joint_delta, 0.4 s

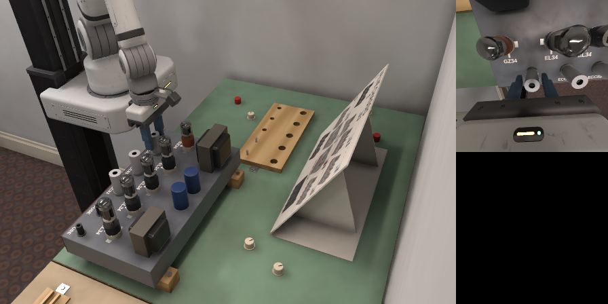R joints 36 15 142 1 22 -36, 321 -184 132, 1 0 -100, -1 -100 0, 40. Torso joints 534. Base. Camera 902 -896 795, -36 69 -62, 90 42 -6

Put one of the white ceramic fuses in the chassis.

R500472495498533502500 B500500500
